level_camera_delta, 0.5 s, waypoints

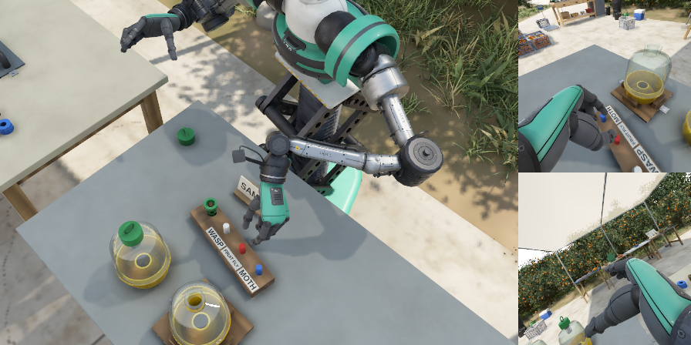R -261 825 933, -2 15 -99, -92 -40 -4, 96, tips 15 -12 123, 21 106 124, 4 106 125, -13 107 122, -28 104 102. L -11 1015 525, -46 87 -20, -39 0 92, 17, tips 15 -24 124, 15 -69 125, 6 -43 74, -10 -40 66, -21 -39 60. Base. Camera 1153, 1 82 57, 100 -1 0

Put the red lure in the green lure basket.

R499501500500500500500 L509530514500499499500t500500500i499500500m500500500r500500500l500499500 B500500500
